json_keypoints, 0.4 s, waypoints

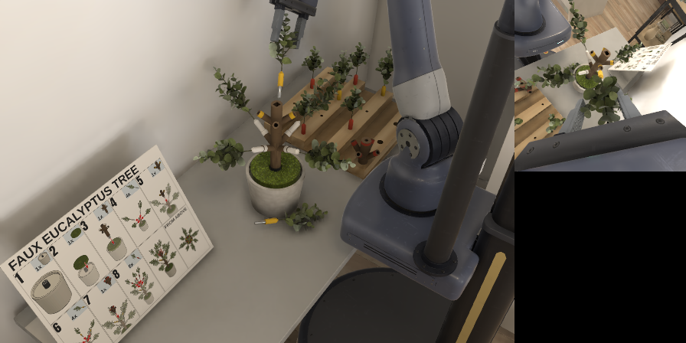R 471 -55 388, -21 64 -74, 39 75 54, 56. Base. Camera -217 965 1173, 43 -56 -71, -80 -60 -1
{"arm": {"points": [495.9, -132.3, 476.5, 456.0, -83.3, 367.5, 485.5, -26.4, 409.0]}, "base": [0.0, 0.0, 0.000]}

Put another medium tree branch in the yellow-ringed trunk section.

{"arm": {"points": [504.2, -126.8, 473.6, 462.7, -74.9, 368.2, 488.1, -24.6, 404.1]}, "base": [0.1, -0.1, 0.000]}
